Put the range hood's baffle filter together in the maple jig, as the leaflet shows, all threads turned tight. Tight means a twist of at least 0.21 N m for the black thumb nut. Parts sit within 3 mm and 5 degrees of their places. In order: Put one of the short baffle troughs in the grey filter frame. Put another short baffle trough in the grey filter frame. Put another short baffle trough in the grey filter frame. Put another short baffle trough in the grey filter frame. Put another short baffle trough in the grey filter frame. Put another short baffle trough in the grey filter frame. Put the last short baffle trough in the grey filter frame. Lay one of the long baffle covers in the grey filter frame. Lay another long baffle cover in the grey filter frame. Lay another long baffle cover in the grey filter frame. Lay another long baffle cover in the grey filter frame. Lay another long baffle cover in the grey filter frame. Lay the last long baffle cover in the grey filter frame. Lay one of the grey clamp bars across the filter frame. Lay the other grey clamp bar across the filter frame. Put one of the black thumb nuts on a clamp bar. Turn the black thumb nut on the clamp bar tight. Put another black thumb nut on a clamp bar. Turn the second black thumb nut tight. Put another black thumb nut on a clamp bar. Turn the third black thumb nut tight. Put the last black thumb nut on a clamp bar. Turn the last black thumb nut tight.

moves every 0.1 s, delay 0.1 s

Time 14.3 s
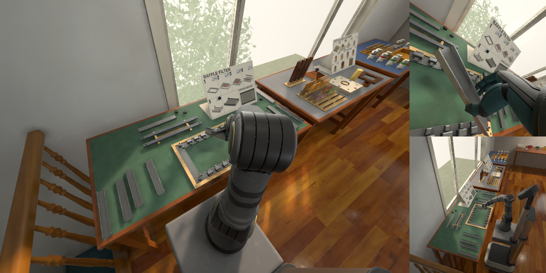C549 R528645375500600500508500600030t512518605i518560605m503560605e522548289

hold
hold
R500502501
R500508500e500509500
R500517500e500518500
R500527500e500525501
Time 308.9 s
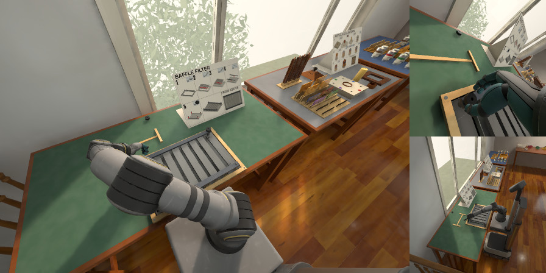C549 R428649347500600501542499591033t513518604i520563605m506563605e475566280

R500506500500463500500
R501506500500462500500
R501504500499462500500
R501502500499463500500t500502500i500497500m500497500
R500500500500470500500t500504500i500495500m500495500
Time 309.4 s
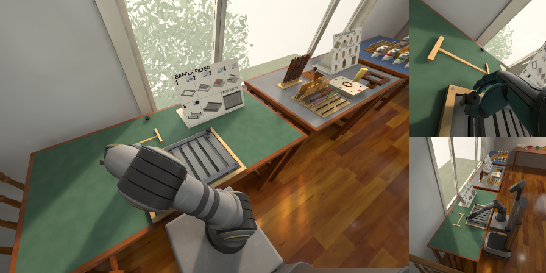C549 R428651347500600500498500600035t513515604i520563605m506563605e481560280

R501499500500478501500t500504500
R501499500500487501500t500504500i500495500m500495500
Rt500504500i500495500m500495500
Rt500504500i500495500m500495500
R500500501t500499500i500495500m499500500
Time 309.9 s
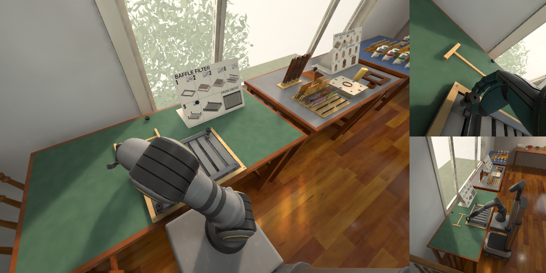C549 R427651347500600500473500596023t513520604i520556605m505556605e486557282

Rt500503499i500499499m500499499
Rt500508498i500497499m500496498
Rt501514497i499495498m500494498
Rt502521494i499491497m500491497
R501500501500502500500t502524492i498489497m499489496
R500500501500511500500t502525491i498488496m499488495
R500500501500523500500t502526490i498487496m499487495
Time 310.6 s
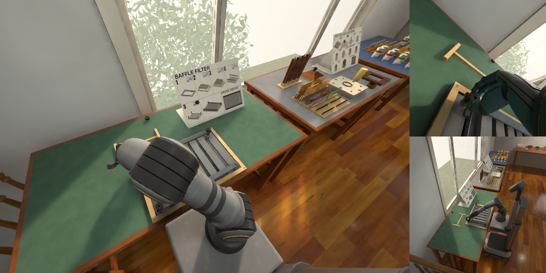C549 R427651347499600500474500596019t513523604i520554605m505555605e485557282

R500500501500532500500
R501500501500534500500t504528489m500486494
R501500501500526500500t507531487i498486495m500483493
Rt510534484i497486494m499481491
hold
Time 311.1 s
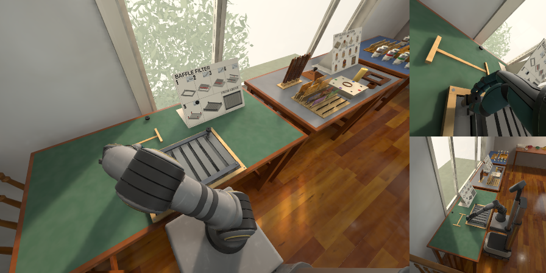C549 R427651347500600500510500599017t507523604i521550605m506556605e480561280

Rt512534484
R503500500t513534484
hold
R502500501500502500500
R503500501500509500500
R503500501500516500500t513533484i497484493
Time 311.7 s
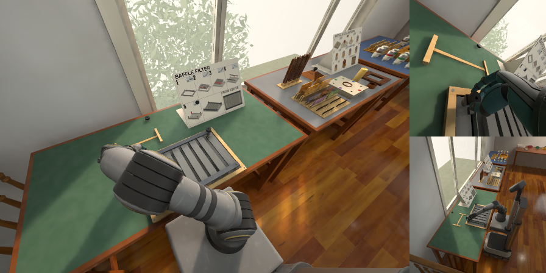C549 R427651347499600500513500599016t507524603i520552605m501554605e479562279

R504500500499521499500
R504500500499523499500
R505500500499518499500t515533484
R505500499
R505500499500506500500
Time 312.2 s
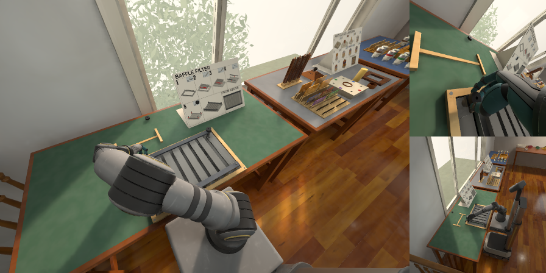C549 R427651347500600500535500594015t505525603i520551604m501555605e475565279

Rt517533484
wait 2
Rt514525491i497488496m503484493
Rt505509498i499496499m502495498
Rt500499500i500501500m499500500
Rt500499500m499501500
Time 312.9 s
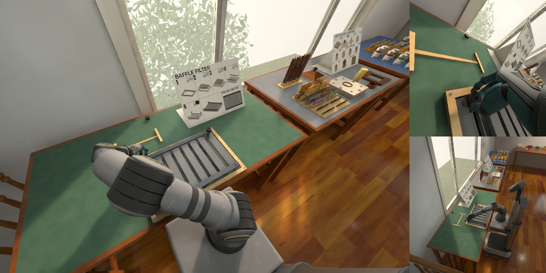C549 R427651347499600501539500592016t505524603i521551605m501555605e475566279

Rt501498500i499502500m499501500
Rt501498500i499502500m500502500
Rt502493500i500505500m500505500
Rt504490501i500510500m502509500
Rt505493501i499511500m503506500
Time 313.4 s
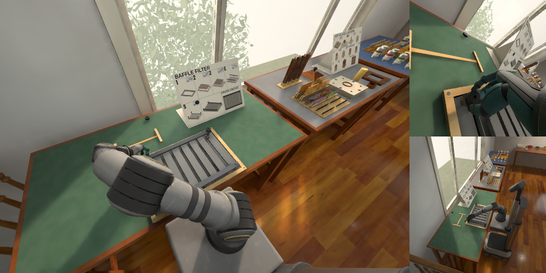C549 R428651347500600500540500591024t506521603i521557605m500559605e474566279

Rt505497501i498506500m503503500
Ri499501500m503500500
Rt502500500
R501499501
R501497501
R501493501
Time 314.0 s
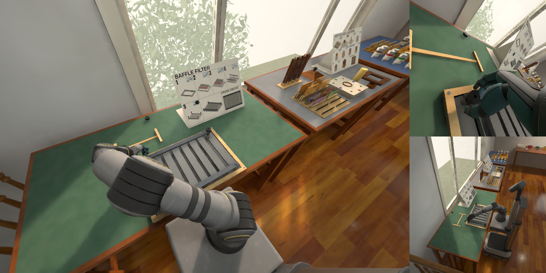C549 R428651346500600500540500592038t512514604i520565605m505565606e474566279

R500486501
R501480504t500499500i500501500m500501500
R506481517500499500500
R512486535
R518492554500498500500
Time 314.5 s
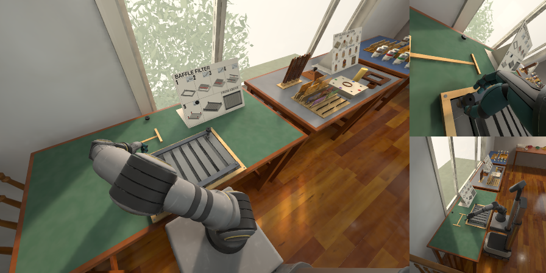C549 R428646348500600500540500592039t512513604i520565605m505565606e476564280

R522496567500497500500
R526499575500497500500
R527500579500497500500
R527500579500497500500
R526500576500497500500
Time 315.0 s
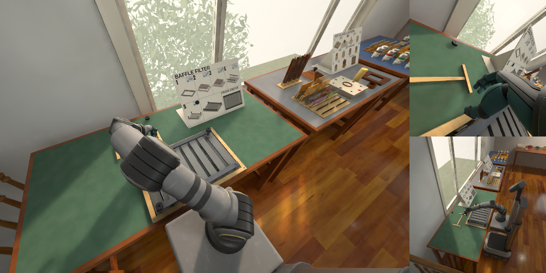C549 R436645372500600500537500593040t512513604i520566605m505566606e476567292

R524499567
R520499557501498501500
R515499543501498501500
R511500531
R507500518
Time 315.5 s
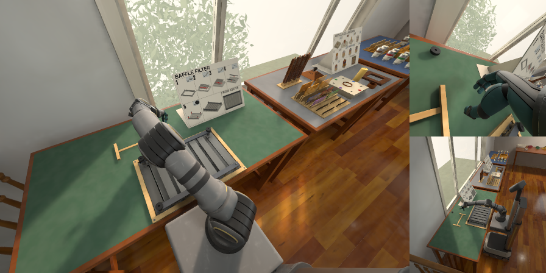C549 R444645398500600500534500594040t512513604i520566605m505566606e477574308

R504500509
hold
hold
hold
R500497500
R500492500e501492501
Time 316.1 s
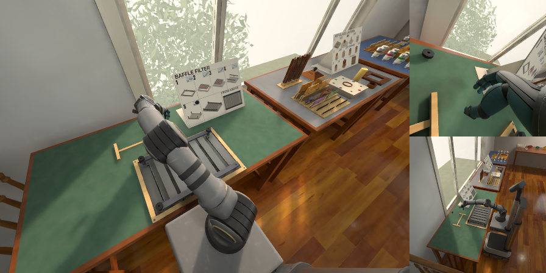C549 R446645402500600500533500594040t512513604i520566605m505566606e477576311

R500483500e501483501
R501474500e501475500
R501466500e501471500
R501467501e501471500
R500469501e500471500
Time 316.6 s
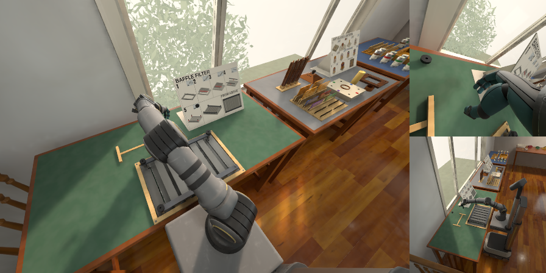C549 R446643402500600500533500594040t512513604i520566605m505566606e478576311

R501471501e500471500
R501471500e500471500
R501472500e500472500
R501477500e499474500
Re498482501
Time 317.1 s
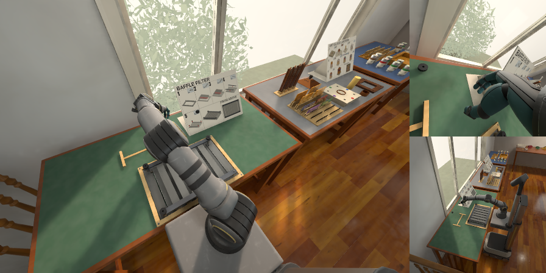C549 R446643402500600500533500594040t512513604i520566605m505566606e478575311

hold
R500498500
hold
hold
hold
B501500500
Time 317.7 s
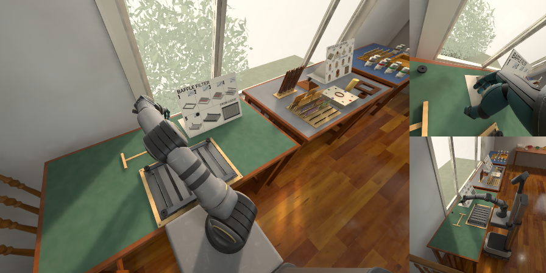C549 R446645402500600500533500594040t512513604i520566605m505566606e477576311

B508503500
B520509500
B533516500
B544521500
B550523500
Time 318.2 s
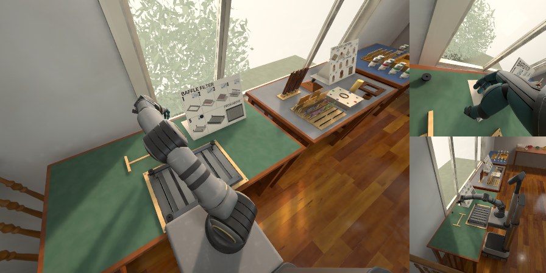C549 R446644402500600500533500594040t512513604i520566605m505566606e477576311

B552524500
B548522500
B541519500
B529514500
B515507499
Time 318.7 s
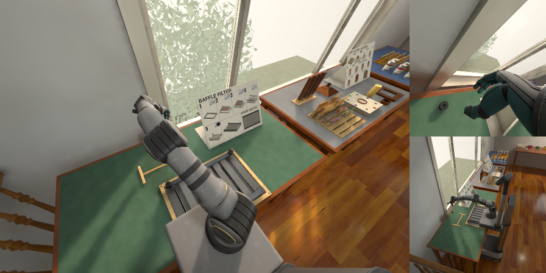C549 R446645402500600500533500594040t512513604i520566605m505566606e478575310

hold
hold
hold
hold
hold
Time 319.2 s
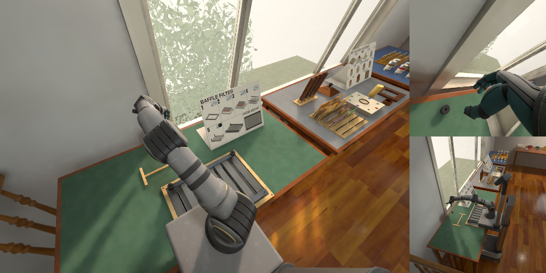C549 R446645402500600500533500594040t512513604i520566605m505566606e477575311

hold
R501501500
R500511500
R500523499
R500537499500499500500
R500547500
